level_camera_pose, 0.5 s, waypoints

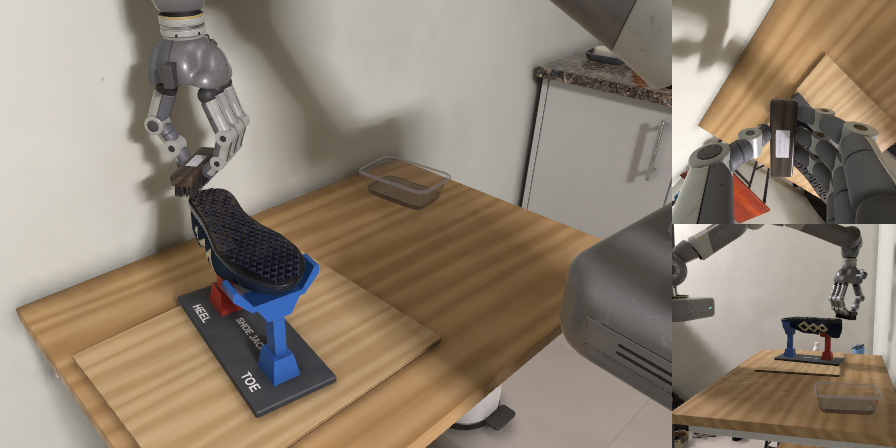R -205 349 827, 1 100 0, 98 -1 -21, 28, tips 0 -28 176, 30 23 178, 0 23 177, -30 24 177. Base. Camera 588, 0 49 87, 100 1 0
R449587457501600500598499479028t500500500i500500500m500500500r500500500 B500500500

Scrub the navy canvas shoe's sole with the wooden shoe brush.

R461588436500600500598500479013t500524491i500487495m500484494r500490497
